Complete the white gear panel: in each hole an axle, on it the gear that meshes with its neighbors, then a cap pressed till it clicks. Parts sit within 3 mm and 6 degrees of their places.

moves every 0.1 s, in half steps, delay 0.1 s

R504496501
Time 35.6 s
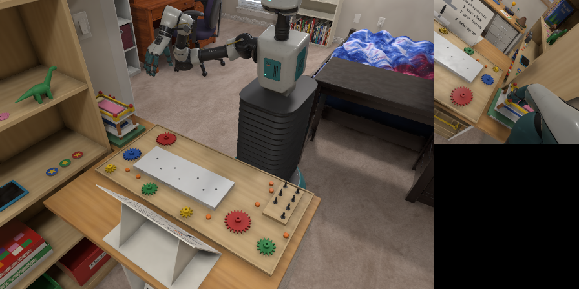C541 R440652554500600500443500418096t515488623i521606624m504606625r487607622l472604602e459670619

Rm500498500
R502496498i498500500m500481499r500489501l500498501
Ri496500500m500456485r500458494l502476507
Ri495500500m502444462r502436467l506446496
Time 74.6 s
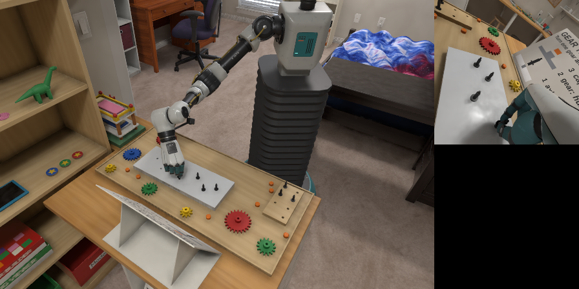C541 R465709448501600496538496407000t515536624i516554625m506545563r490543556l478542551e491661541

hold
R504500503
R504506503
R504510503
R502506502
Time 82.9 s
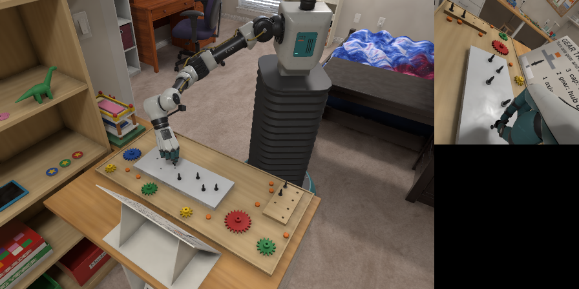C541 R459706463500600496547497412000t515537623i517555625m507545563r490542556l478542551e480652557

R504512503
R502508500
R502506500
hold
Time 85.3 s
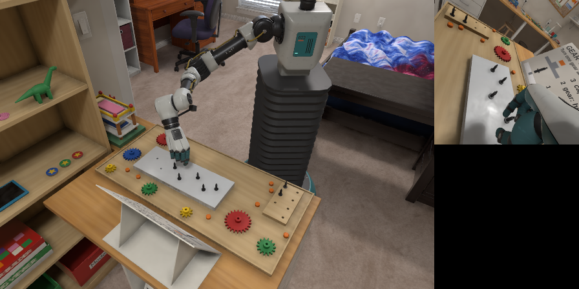C541 R471702459499600496547497412010t515529624i515565625m507543571r490541562l478539557e480654558

R609494468m499500502r500500502
R607496468502500498500r500500502
R607496470r500500502
R609496468
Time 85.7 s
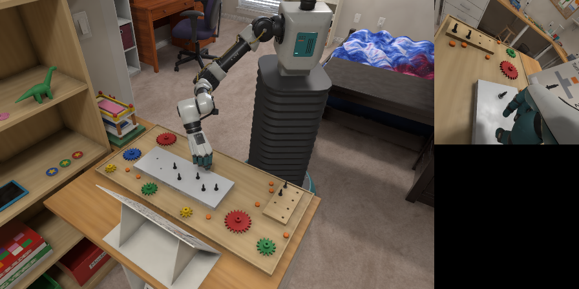C541 R495701451499600497546498411010t515529625i516565625m506543574r490540565l479539559e494669550

R609498470
R607496470502498500500
R607496470
R607496470502500500500
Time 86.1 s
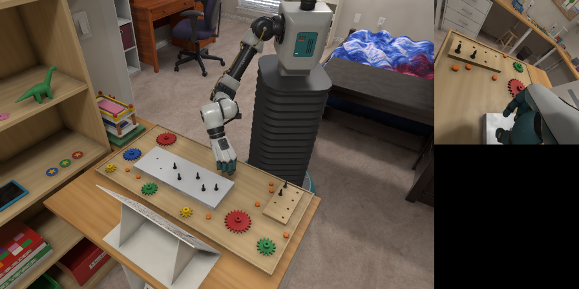C541 R514701445500600498547499412010t515529625i516565625m506543574r490540566l479539559e509678542

R609498470
R607496470
R607496470
R607498470502500500500
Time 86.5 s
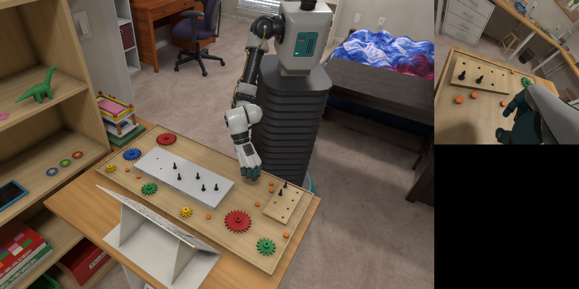C541 R536702438500600499547499412010t515529625i516565625m506543574r490540566l479539559e532683532

R605500472
R594500475
R580502479
R556510486
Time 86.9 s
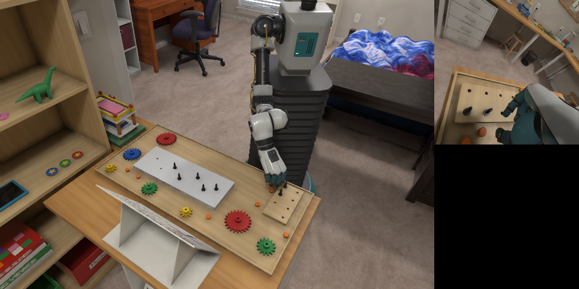C541 R557702431500600500547500412010t515529625i516565625m506543574r490540566l479539559e555681525

R533516492
R514512498
hold
hold
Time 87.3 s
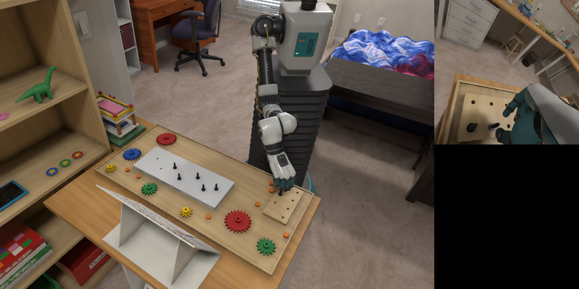C541 R561705430500600500547500412010t515529625i516565625m506543574r490540566l479539559e559680525

hold
R502516502t500506500i500496500
R502534502
R502538502t500506500i500496500
R500524502t500506499i500495500
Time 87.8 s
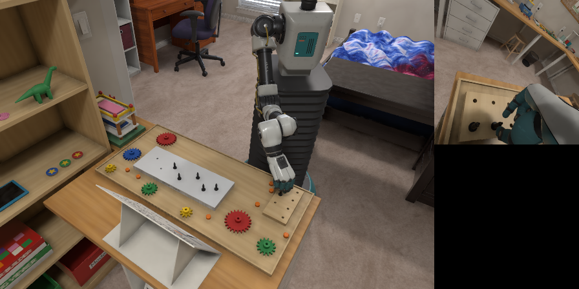C541 R562710430500600500547500412004t515534625i516562625m506543574r490540566l479539559e559681526

R500510502t500505499
R502502502t500505500i501495500
R502496502t499500500
R502492502t500503499i500496499
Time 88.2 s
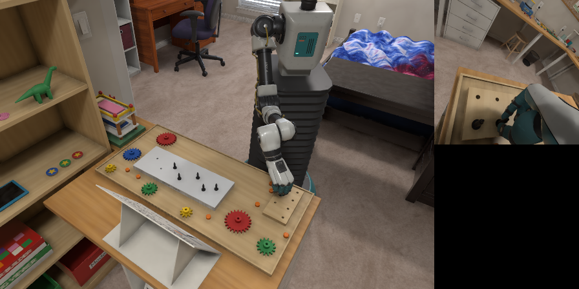C541 R561712430500600500547500412000t515538624i516559626m506543574r490540566l479539559e558681527

R502478502t501508497i501492497m500500498r500500498l500501498
R498460502t502512496i501490496m501500497r500500497l501500497
R481444507500502500500
R456438512500504500500t502512496i502490497m500500497r500500497l501500497
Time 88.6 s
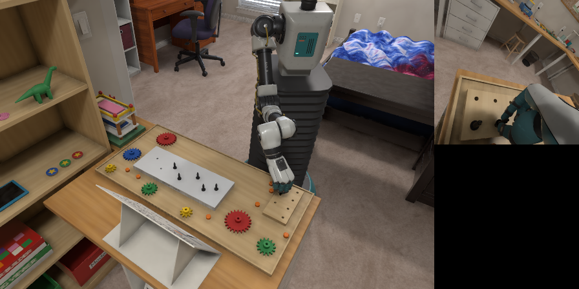C541 R561709430500600500547500412000t515538624i516557625m506543572r490541564l479539558e559681526

R427446520500506500500m500500497r500500497
R406460525498506500500m500500497l500500498
R393478530500508500500i501489496m500500497r500500497l500500498
R391488530500508498500
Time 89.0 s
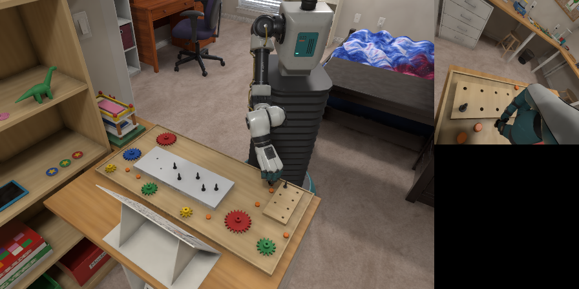C541 R548699434500600499543499410000t515539624i517557626m506543569r490540561l479539555e547682526

R391494530500510498500m500500497r500501497l500501498
R391496530498510500500
R391496530498510500500
R391496530498510500500m500501498r500501498l500501499
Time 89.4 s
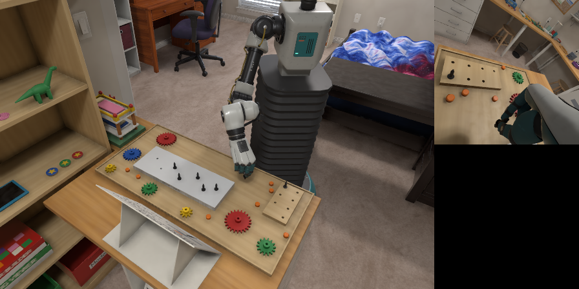C541 R525698440500600499537499407000t515539624i516557625m507544566r490541558l479540552e525681534

R391496530498512500500
R391496530498512500500
R389496531500512500500t502511496m500501499r500502499l500501499
R389496531500512500500
